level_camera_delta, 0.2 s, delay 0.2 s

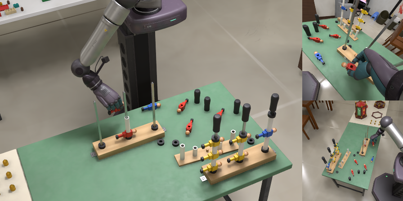R -194 1342 1422, 22 95 22, 70 0 -71, 7, tips 15 30 125, 15 62 126, 7 44 63, -10 41 57, -21 40 52. Base. Camera 1464, -3 68 73, 100 4 0

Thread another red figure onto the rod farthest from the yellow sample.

R467376437500515500493t501520494i503481494m500500499r500502499l500501499 B500500500
